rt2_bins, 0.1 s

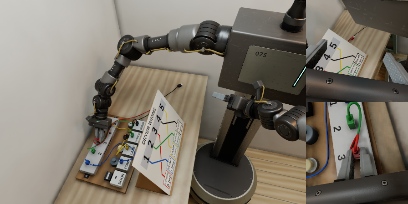R 415 -689 71, 61 7 -79, 12 -99 0, 12. L 188 -128 387, -53 -69 -50, -40 72 -57, 110. Base. Camera 806 -136 1058, -57 -30 -77, -40 91 -6

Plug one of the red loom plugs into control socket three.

0 128 128 128 128 128 128 255 128 128 128 128 128 128 0 128 128 128
